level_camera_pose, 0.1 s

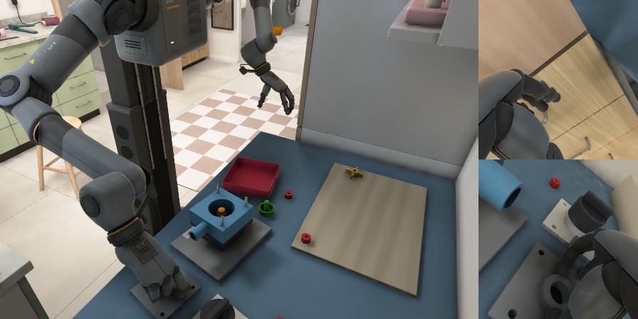R -143 576 391, 1 100 0, 76 -1 -65, 20, tips 17 21 108, 26 71 109, 6 45 63, -13 42 57. L 138 533 1153, 0 100 0, -90 1 44, 96, tips 17 13 122, 29 -106 123, 6 -107 125, -18 -107 121. Camera 580, 0 56 83, 100 -1 0
R464644348501600500576499435020t500500500i500500500m500500500r500500500 L534633538500600500410501544096t500500500i500500500m500500500r500500500

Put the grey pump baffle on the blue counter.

R464644348501600500576500435005t501505499i500494498
